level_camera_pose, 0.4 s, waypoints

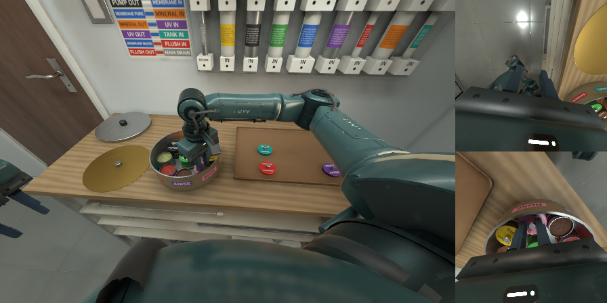R -80 373 321, 0 100 1, -65 1 -76, 20. L -394 302 120, 1 100 0, 32 0 95, 36. Base. Head -26 44. Camera 1252, 0 70 72, 100 0 0
R480593330500600501435501424020 L402576280501600500532500595036 B500500500 E500500

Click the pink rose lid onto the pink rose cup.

R486582330500600500436500423018 L401575280501600500532500595036
